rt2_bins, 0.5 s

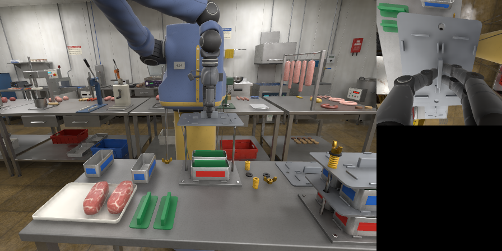R 495 134 294, -5 -1 -100, -100 -8 5, 4, tips 0 -13 176, 15 14 178, -15 14 178. Base. Camera 1257 168 485, -94 -15 -31, -15 99 -2

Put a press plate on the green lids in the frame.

0 129 130 124 126 135 128 255 128 128 128 128 128 128 128 128 128 128 128 128
